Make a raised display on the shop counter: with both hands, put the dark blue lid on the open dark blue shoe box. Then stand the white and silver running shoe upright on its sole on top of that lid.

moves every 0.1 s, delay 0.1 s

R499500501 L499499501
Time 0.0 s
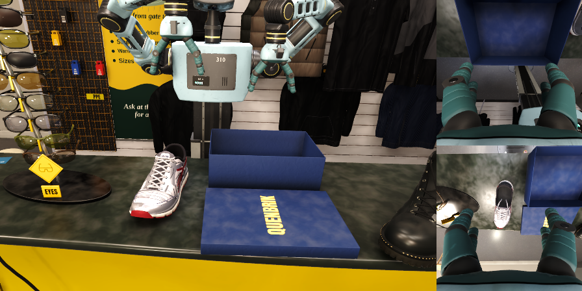C523 R472531453500600500600500498112t519434631i519566631m481566631r481434631e417496503 L543548480500600500400500501111t519566631i519434631m481434631r481566631e596488535

R501503498499500499500 L503501496499498501500e504505497
R504508494498500497500 L508503489497495504500e512513494
R508514487497499495500 L515506479496490507500e518519494
R511519482497499493500 L522508470494487509500e519521495
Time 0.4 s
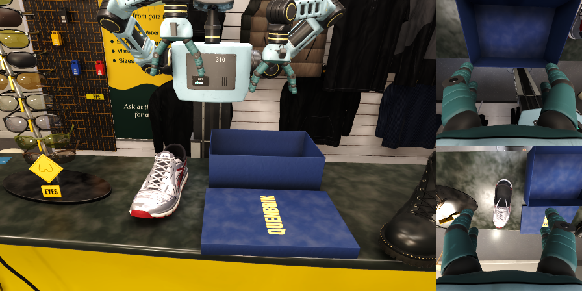C523 R473533452502600499600498498112t519434631i519566631m481566631r481434631e417497502 L545548477498600498400497498111t519566631i519434631m481434631r481566631e597489535

R513523478496499491500 L526510464493484510500
R514524476495499490500 L527510461492483511500
R513525476495499490500 L527510461491482511500
R513525477495499490500 L527510461491482511500
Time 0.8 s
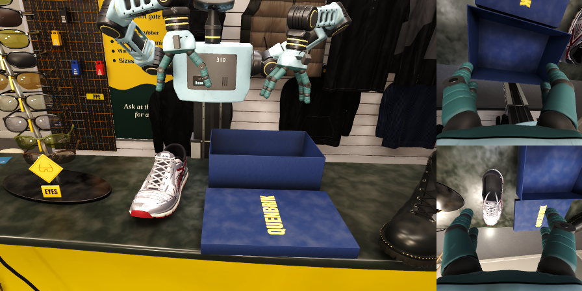C523 R478541443513599494599487500112t519434631i519566631m481566631r481434631e417502498 L554552463485598488404482478111t519566631i519434631m481434631r481566631e605498533

R513525477495499490500 L527510461491482511500
R514525476494499490500 L527511460491483511500
R514525476494499490500 L527511460491483512500
R513526475494499490500 L527511460491482511500
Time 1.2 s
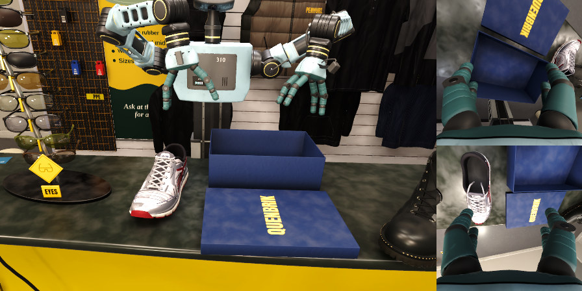C523 R483549435523597490597477502112t519434631i519566631m481566631r481434631e417506496 L562555451477594477412469464111t519566631i519434631m481434631r481566631e608502533

R513527476495498490500 L526512460491482511500
R513528477495498490500 L525514459491482511500
R513530477495499491500 L525518458491482512500
R513532477495499491500 L524520457491482512500
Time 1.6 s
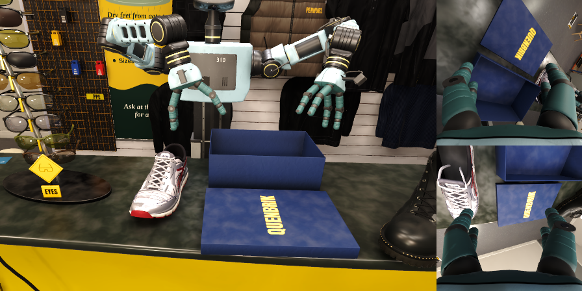C523 R489560426535592485594465506112t519434631i519566631m481566631r481434631e418515491 L572561434470587461428452449111t519566631i519434631m481434631r481566631e611508530

R512535477495499491500 L522524457491482512500
R512537478495499492500 L521527456491482511500
R512540479496499492500 L519532455491482511500
R512543480496500492500 L518535455491482511500
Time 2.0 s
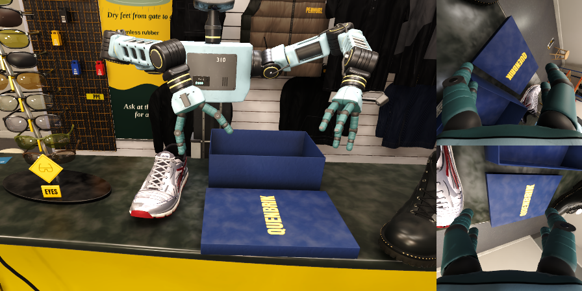C523 R494572418544588481590457509112t519434631i519566631m481566631r481434631e421524488 L580570419468578447447439441111t519566631i519434631m481434631r481566631e610513523

R511545480496500493500 L516539455491482511500
R510546482496500494500 L514542455491483511500
R509544484497499495500 L511542459492484510500
R508539487497499496500 L509539465493486508500e483524468
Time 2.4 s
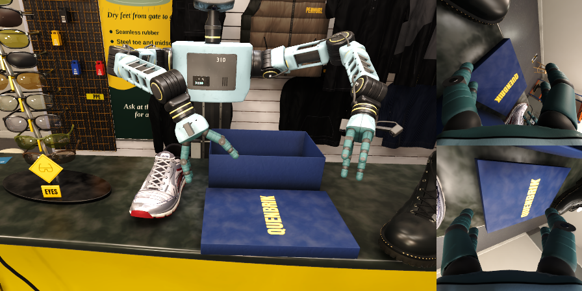C523 R497586411550584478587452511112t519434631i519566631m481566631r481434631e424532486 L585582405469570436465429439111t519566631i519434631m481434631r481566631e608519515

R505529492498500497500 L505528475494490506500e483515473
L502515486e488508484
hold
hold
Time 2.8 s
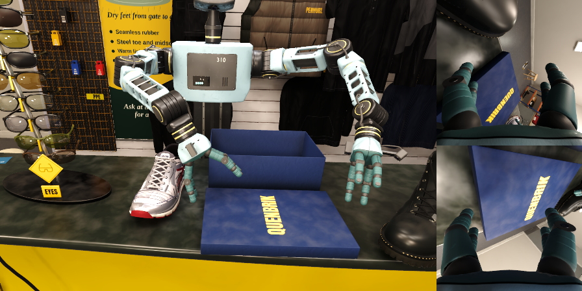C523 R499595408552582477585449512112t519434631i519566631m481566631r481434631e429539485 L587591396472564429477423440111t519566631i519434631m481434631r481566631e603525507

hold
R499500502
hold
hold
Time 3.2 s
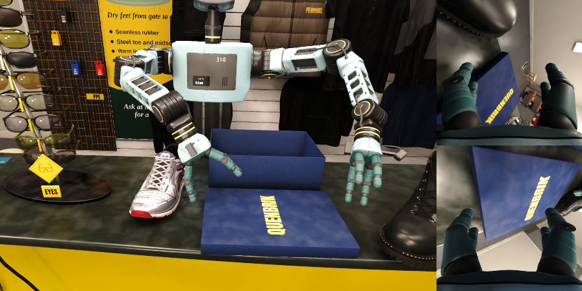C523 R499595408552582477585449512112t519434631i519566631m481566631r481434631e429540485 L587591396472564429477423440111t519566631i519434631m481434631r481566631e603525507

R498499502 L498498502
L497498503
R498498503
hold
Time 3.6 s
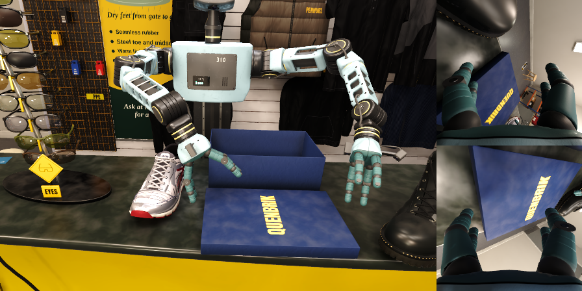C523 R499595408552582477585449512112t519434631i519566631m481566631r481434631e429540485 L587591396472564429477423440111t519566631i519434631m481434631r481566631e603525507

hold
R499501502 L499500502
R499508502 L498507502e495501495
R500515502 L498514503e492501491
R500520502 L498519503e488500487
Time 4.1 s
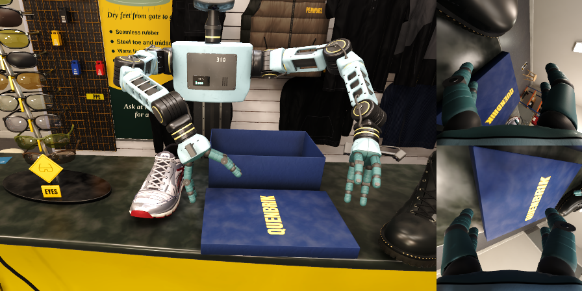C523 R499596408552582477585449512112t519434631i519566631m481566631r481434631e428540485 L587592396472564429477423440111t519566631i519434631m481434631r481566631e603525507

R499521501 L498521502e485499486
R499520501 L497519501500499499500e482497484
R500518502 L496517502e481497483
R502512503 L492511502e485497488
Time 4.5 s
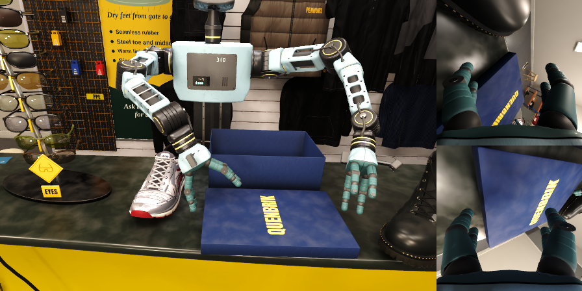C523 R499603408552582477585449512112t519434631i519566631m481566631r481434631e430544485 L586599397472564429477423440111t519566631i519434631m481434631r481566631e599524503

R503506503 L488505503e490498492
R504501503 L485501503
R504499503 L483499503
R504499503 L483499503
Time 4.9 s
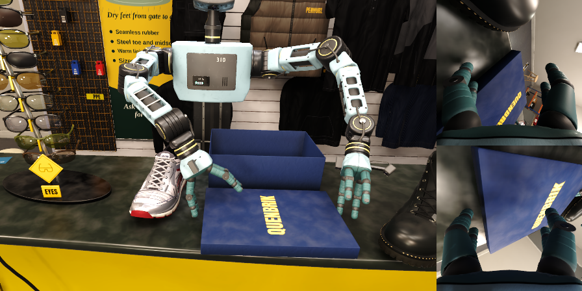C523 R501606408552582477585449512112t519434631i519566631m481566631r481434631e432545485 L583602397473564428477423440111t519566631i519434631m481434631r481566631e596523500

R503499502 L484499502
hold
hold
R501499503500499499500t500503501
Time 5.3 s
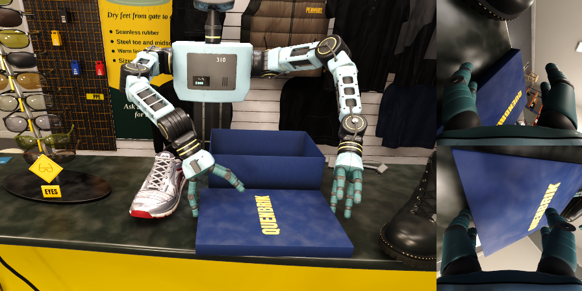C523 R502606408552582477585449512112t519431630i519566631m481566631r481432630e433545485 L579602397473564428476424440111t519566631i519434631m481433630r481566631e595522500

Rt500504502r500504502 Lm500502501
Rt500505502
Rr500505502 Lm500503501
R501494502t500506502r500506502 L497494501
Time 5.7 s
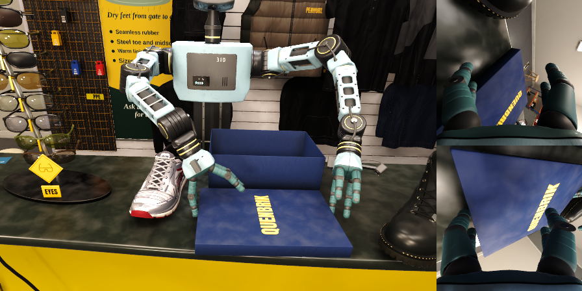C523 R502606409552582477585449512112t519431630i519566631m481566631r481431630e433545485 L579602397473565429476424440111t519566631i519434631m481432630r481566631e595522500

R501485502t500506502r500506502 L497485501
R501472502t500506502r500506502 L496472502m500504502
R501459503499500499500r500506502 L496458502m500505502
R501448504t500506503 L496447502499499501500
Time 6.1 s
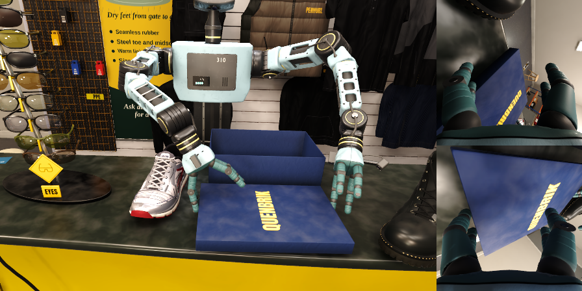C523 R502601408552582477585450512112t519432630i519566631m481566631r481433630e432543485 L579597397473565429476424440111t519566631i519434631m481431630r481566631e594519501

R500441504t500507503r500506502 L497440503m500507503
R501437503 L497437502499499502500m500507503e491467513
R501436503499500499500 L497435502m500508503e494471515
R503438509r500506503 L498438507e499474519
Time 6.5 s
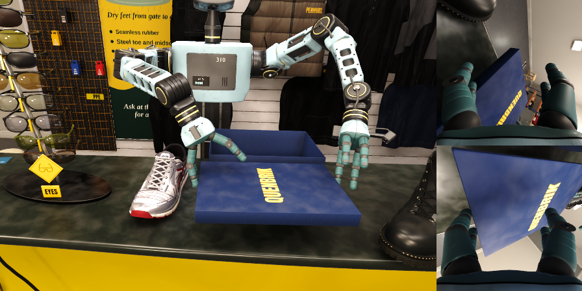C523 R501579408552582476586450512112t519433631i519566631m481566631r481433631e429531485 L578575397473563428476423441111t519566631i519434631m481432630r481566631e591504506

R504443519t500507503 L500444518e504475526
R505455534500499499500 L501457532501500502500m500507503e512478534
R507471549502499500500t500508503 L502475546502500503500m500507503e519483541
R508485559503500500500r500507502 L503490556503500503500
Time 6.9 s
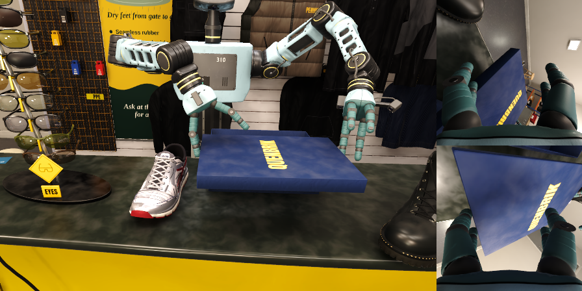C523 R502564415551582476586450513112t519433631i519566631m481566631r481433631e426524487 L580560404473564428476423441111t519566631i519434631m481433631r481566631e592497514

R509494564503500500500 L504499561503500503500m500507502
R509497565503500500500t500507502e476480514 L504503562503500503500
R508498565504500500500 L503504562504500504500
R508499565504500500500t500507502 L503505562
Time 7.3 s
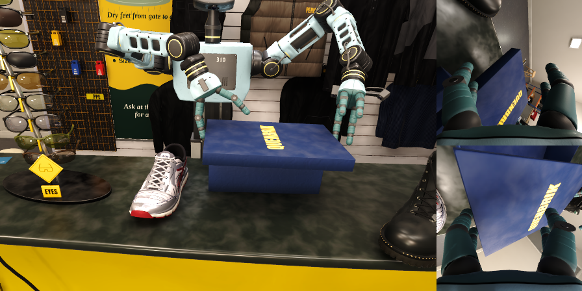C523 R505562435550584477587451510112t519434631i519566631m481566631r481434631e416516492 L582560423471565429477424440111t519566631i519434631m481434631r481566631e599493530

R508500565503500500500 L503505563504500503500
R508502563502499500500t500507502 L503506562503500503500
R508503560502499500500 L502506558
R506504552 L501505551
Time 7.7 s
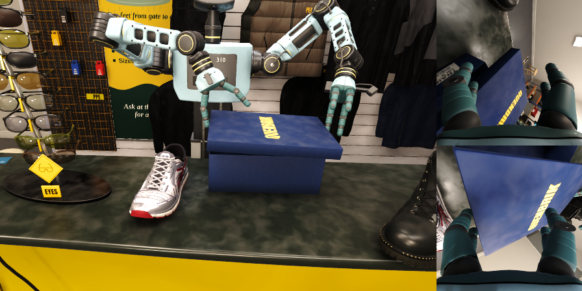C523 R507562456548585479588453509112t519434631i519566631m481566631r481434631e410509497 L584561444470566431477425438111t519566631i519434631m481434631r481566631e602491549

R505503542 L500504541502499502500
R504503529 L499503529m500506502
R503502517 L498502516
hold
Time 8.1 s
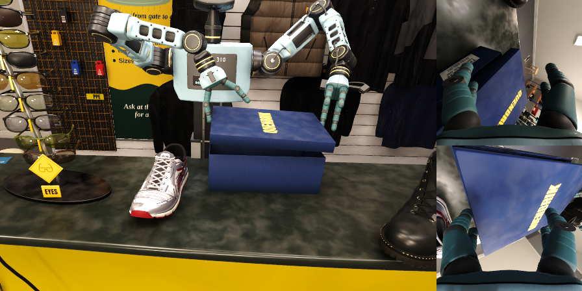C523 R508563470548586480588453508112t519434631i519566631m481566631r481434631e409505500 L586563457469567432478426437111t519566631i519434631m481434631r481566631e602492563

hold
hold
R501499502
R501500502 L496500502
R500505502499500498500e500498501 L495504502
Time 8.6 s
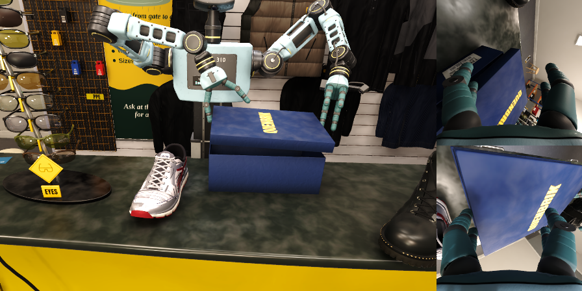C523 R509563470548586481588453508112t519434631i519566631m481566631r481434631e409505500 L586563457469567433478426437111t519566631i519434631m481434631r481566631e601492563

R499511501t500506503e501494503 L495509502499499501500m500505502
R499515501e504490504 L495513502
R500516501499499498500e506490504 L495515502
R499514503e505489505 L495513503
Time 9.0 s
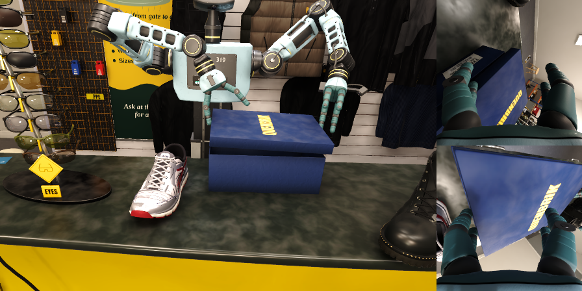C523 R508567470548585480588453509112t519434631i519566631m481566631r481434631e410502501 L585566457470567432477425437111t519566631i519434631m481433631r481566631e603493562

R497511505e503490506 L493510505
R495507507t500507502e501490507 L491507507m500507503
R494505508499500498500e501489509 L490505509499499501500
R496507509498500498500e506483511 L491504508
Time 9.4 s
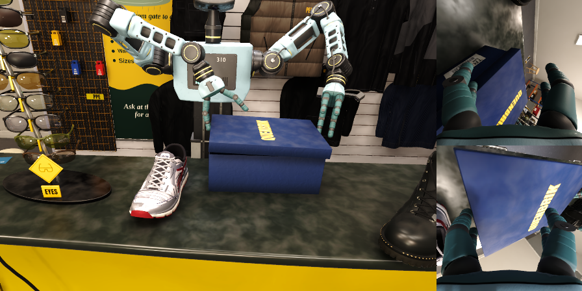C523 R507571471549585480587452509112t519434631i519566631m481566631r481434631e411500503 L584569458470567432477425437111t519566631i519434631m481433631r481566631e604494562

R497511507497500497500e513478513 L492506507498499500500
R499514506497500497500e521473515 L494507505497499500500
R499516504497500497500e527472517 L494509504497499500500
R500516504496500496500e532473517 L495509504496499499500
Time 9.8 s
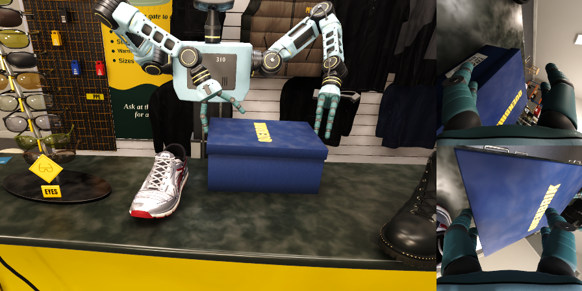C523 R506574473550584478587451511112t519434631i519566631m481566631r481434631e414493507 L583571460471565430476424439111t519566631i519434631m481433631r481566631e604495564

R499515503496500496500e535476517 L495509504m500508502
R499514502r500507502 L495509504497499500500
R499512500497500498500 L496510502
R497508500 L500508501
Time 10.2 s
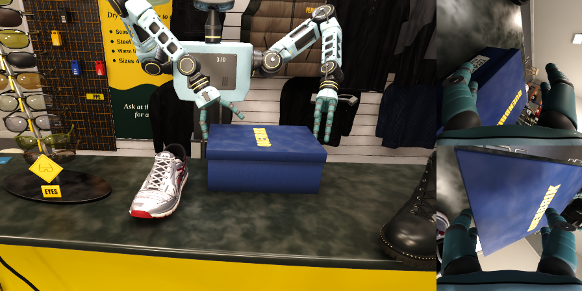C523 R505580474552582475585449512112t519434631i519566631m481566631r481434631e424485513 L582574461472563428474422442111t519566631i519434631m481434631r481566631e606497564

R494504500 L503504501
R490501501 L508501501m500505502
R487500502t500504501r500505502 L510499501
R489500502500500499500t500501500r500500501 L508499501m500501500
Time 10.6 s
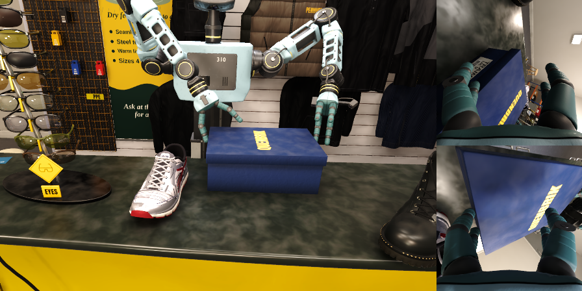C523 R504582473553581474585449513111t519438633i519566631m481566631r481438632e427483514 L584576461472562427474422443111t519566631i519434631m481438632r481566631e608499564

Rt500496499r500496499 Lm500496499
R497500501t500494498r500495498 Lm500494498
Rr500496498 L500500501
hold
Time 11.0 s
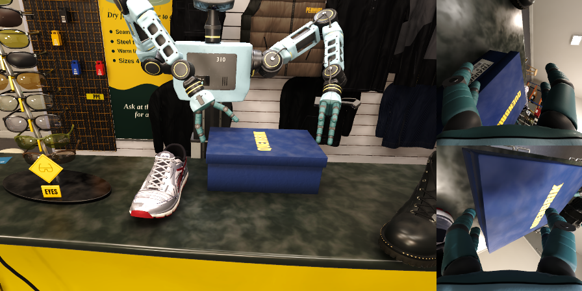C523 R501582473553580474584448513112t519436632i519566631m481566631r481436632e425483514 L586576461472562427475422443111t519566631i519434631m481436632r481566631e609501565

hold
R493491495501501501500e483506497 L509495501
R486483488502501503500e466513495 L520491501
R477475478504502506500e453521493 L528489500
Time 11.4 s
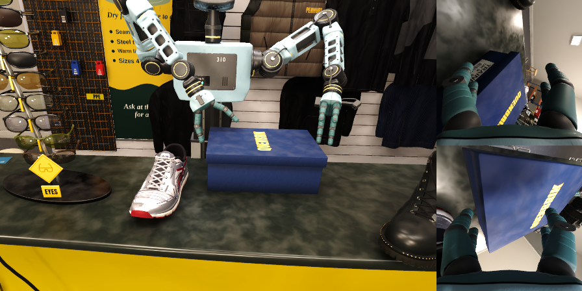C523 R501581473553581474585448513112t519434631i519566631m481566631r481434631e424484514 L587576461472562427475422443111t519566631i519434631m481434631r481566631e609501566

R469473471505503508500 L531488500
R463478465507505511500 L532488500
R460486462509506514500 L532487500
R460497461510507516500 L531488500e500501502
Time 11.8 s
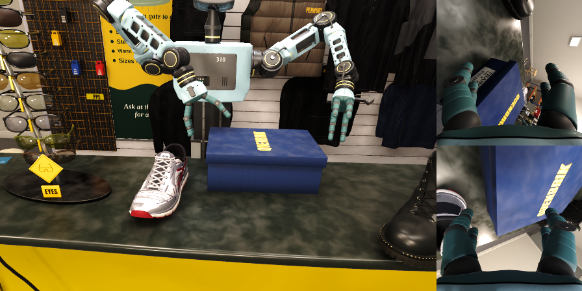C523 R492573464545586477589455507112t519434631i519566631m481566631r481434631e409490512 L597573461472562427475422443111t519566631i519434631m481434631r481566631e609503569

R462505461511507516500 L528490500
R462510461511507517500 L518493501
R462512462510507517500e515520474 L508496501
R462513462510507517500e513527472
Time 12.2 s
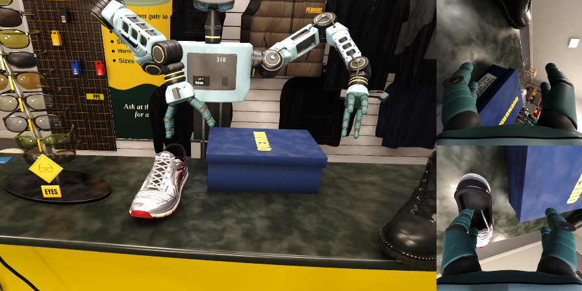C523 R479574450527595486596472495112t519434631i519566631m481566631r481434631e410495507 L607569460472562427475422443111t519566631i519434631m481434631r481566631e609503569

R462514463509507517500e514532471
R466513466508507516500e518529474
R472511472507506514500e519525478
R482507482
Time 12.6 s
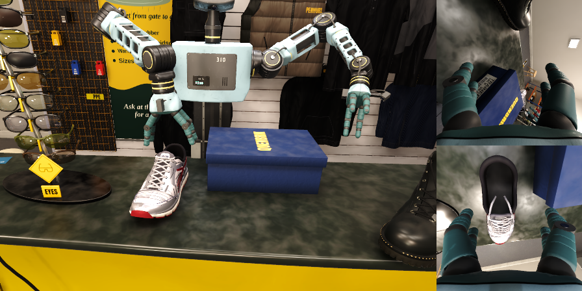C523 R466578438508600496599491486112t519434631i519566631m481566631r481434631e414504498 L607569460472562427475422443111t519566631i519434631m481434631r481566631e609503570

R491503492502502505500
hold
R498500501
hold
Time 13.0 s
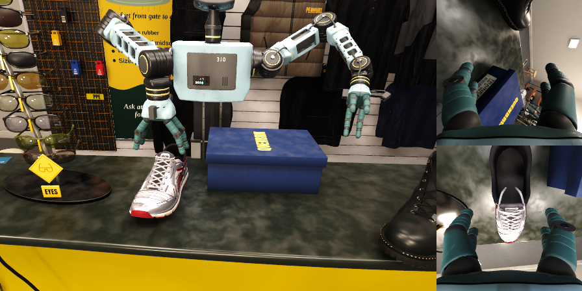C523 R462580433500600501598500482112t519434631i519566631m481566631r481434631e418508494 L608569460472562427475422443111t519566631i519434631m481434631r481566631e609503570

hold
R500511500t500512500i500489500m500489500r500511500e499509497
R500522500t500509503i500486504m500486504r500515504e497516494
R500533501t500502500i500497500m500497500r500504500e497521492
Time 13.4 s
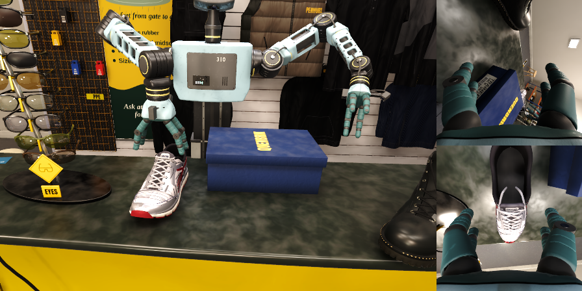C523 R462581433500600500598500482110t519437631i519563632m481563632r481437631e418509494 L607569460472562427475422443111t519566631i519434631m481434631r481566631e609503570

R500539501t500502499i500499499m500499499r500502499e500520492
R500542501t500500498
R501541501t500502499i500499499m500499499r500502499
R501537501t500503499i500497499m500497499
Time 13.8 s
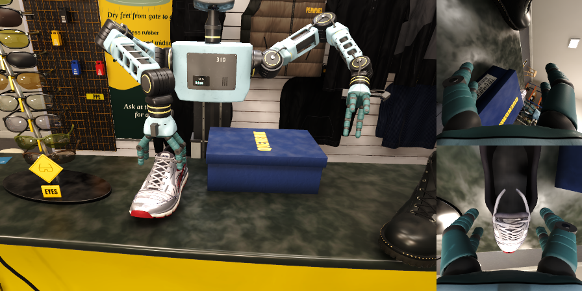C523 R462593433500600501598500482098t519443631i519557632m481557632r481444632e418516491 L607569460472562427475422443111t519566631i519434631m481434631r481566631e609503570

R500530501t500515502i500480502m500480502r500521502
R500519502t500501500i500498500m500498500r500501500
R499509502i500503499m500503499r500496499
Rt500494499i500507498r500494499
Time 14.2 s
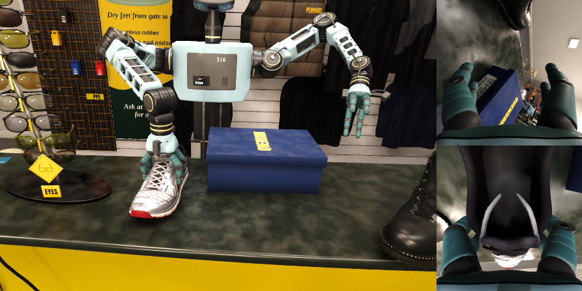C523 R463604433500600500598500482080t519451632i519548633m481551632r481451632e419521489 L608569460472562427475422443111t519566631i519434631m481434631r481566631e609503570

Ri500504499
Rr500499500
hold
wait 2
R499499501
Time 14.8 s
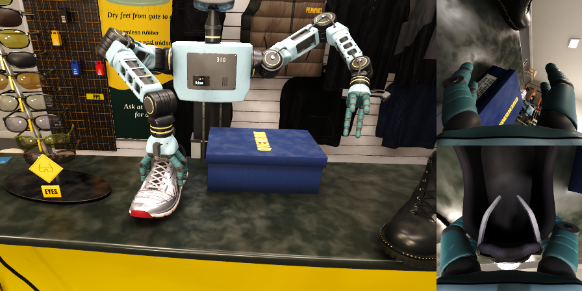C523 R462605433500600500598500482093t519446631i519555631m481555631r481445631e419521489 L607569460472562427475422443111t519566631i519434631m481434631r481566631e609503570

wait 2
Rt500505500i500495500m500495500r500504500
R499499501
Rt500505500i500495500m500495500r500504500
Rt500505500i500495500m500499500r500504500
Rt500505500i500495500r500504500
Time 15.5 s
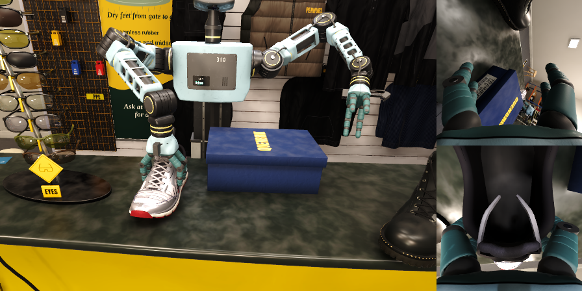C523 R463605433500600500598500482084t519450631i519550631m481551631r481449631e419521489 L607569460472562427475422443111t519566631i519434631m481434631r481566631e609503570

Rt500501500i500495500r500499500
Rt500504500i500493500m500492501r500506500
Rt500514500i500478499m500476500r500522500
Rt500524498i500465495m500462496r500537496
Rt500527497i500461493m500459494r500541494
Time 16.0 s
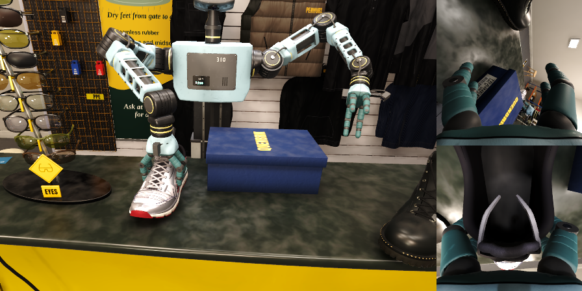C523 R463605433500600500598500482076t519454631i519546631m481549631r481451631e419521489 L607569460472562427475422443111t519566631i519434631m481434631r481566631e609503570

R499493501500498500500m500461494r500539494
R499482501500495500500
R499466501500490500500t500522497
R499450502499485500500
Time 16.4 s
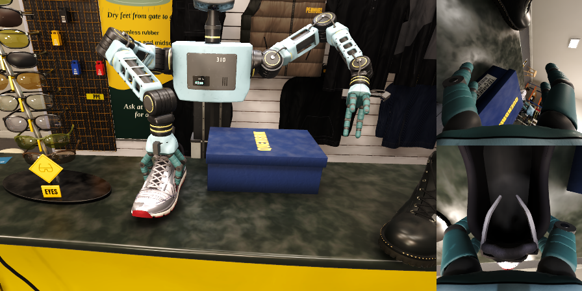C523 R462603433500600500599500484067t519458631i519542631m481545632r481456632e419520489 L607569460472562427475422443111t519566631i519434631m481434631r481566631e609503570

R499438502499482500500
R499432502500480500500
R501433503500479500500
R505438505500478500500
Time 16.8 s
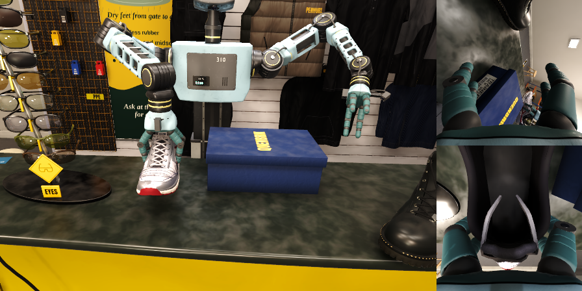C523 R462585433500600500600500504067t519458631i519542631m481545632r481456632e417513492 L607569460472562427475422443111t519566631i519434631m481434631r481566631e609503570

R512450508500477500500
R521464512500477500500
R529479516500477500500
R534490519500477500500
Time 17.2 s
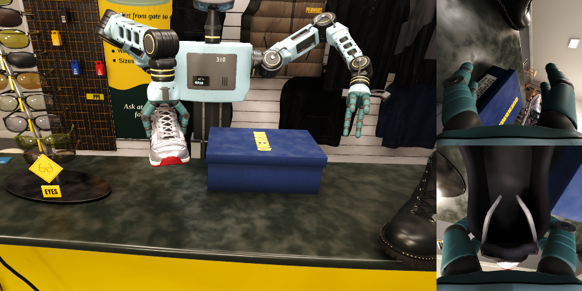C523 R466567435500600500595500530067t519458631i519542631m481545632r481456632e418508495 L607569460472562427475422443111t519566631i519434631m481434631r481566631e609503570

R537496520500477500500
R538498521500477500500
R538499522500476500500
R539499522500476499500
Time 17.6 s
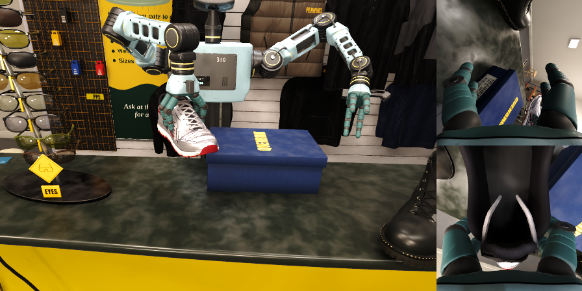C523 R479565441499600500584501554067t519458631i519542631m481545632r481456632e423506494 L607569460472562427475422443111t519566631i519434631m481434631r481566631e609503570

R538499521500477499500
R539498521500477499500e524499498
R538498521500477499500e526499499
R539498521500477499500
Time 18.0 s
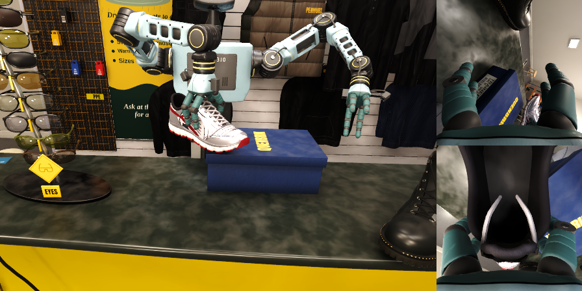C523 R492565447500600500566500575067t519458631i519542631m481545632r481456632e430506493 L607569460472562427475422443111t519566631i519434631m481434631r481566631e609503570

R538499521500477500500
R538499522500477500500
R539499522500477500500
R541500523500477499500
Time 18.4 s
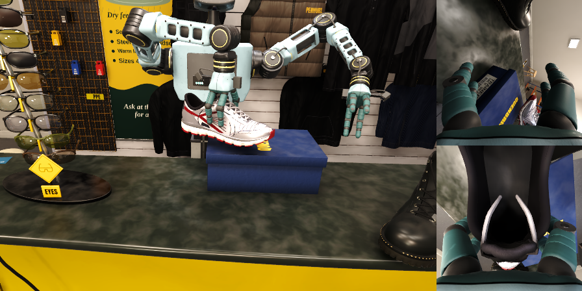C523 R507565455499600500540500592067t519458631i519542631m481545632r481456632e442507493 L607569460472562427475422443111t519566631i519434631m481434631r481566631e609503570

R544503524500478499500
R546506525500478499500
R544508524499481499500
R537508521499485499500
